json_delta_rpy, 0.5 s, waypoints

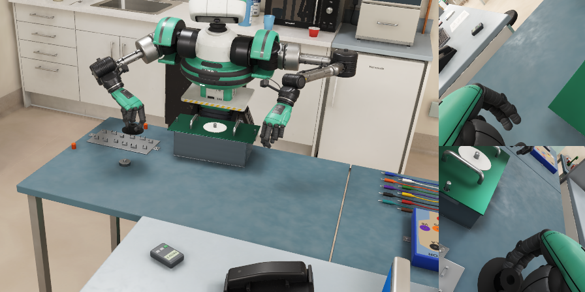R 537 -141 979, 1 0 -100, 12 99 0, 23, tips 15 26 124, 24 64 126, 6 65 125, -10 42 56, -22 41 51. L 450 330 971, 0 1 -100, -96 27 0, 23, tips 15 -28 125, 24 -66 125, 6 -66 126, -10 -40 66, -22 -39 60. Base. Camera 2049 599 1750, -86 -24 -45, -30 95 6

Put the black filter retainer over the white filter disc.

{"right": {"position": {"x": -61.4, "y": 96.1, "z": 30.0}, "rotation": {"roll": 0.1, "pitch": 0.0, "yaw": 18.3}, "grip": 0.09, "thumb": {"thumb_x": 2.1, "thumb_y": 21.2, "thumb_z": -6.3}, "index": {"index_x": -2.2, "index_y": -12.3, "index_z": -3.9}, "middle": {"middle_x": -0.3, "middle_y": -8.4, "middle_z": -2.9}, "ring": {"ring_x": 0.0, "ring_y": -0.2, "ring_z": -0.1}, "little": {"little_x": 1.0, "little_y": -1.6, "little_z": 1.6}}, "left": {"position": {"x": 0.0, "y": 0.5, "z": 0.1}, "thumb": {"thumb_x": 0.2, "thumb_y": -0.3, "thumb_z": -0.1}, "index": {"index_x": -0.1, "index_y": 0.9, "index_z": -0.3}, "middle": {"middle_x": -0.1, "middle_y": 0.5, "middle_z": -0.9}, "ring": {"ring_x": -0.1, "ring_y": 0.6, "ring_z": -0.7}, "little": {"little_x": 0.2, "little_y": 0.0, "little_z": 0.0}}, "base": {"forward": 0.1, "left": 0.0, "turn_left": 0.0}}
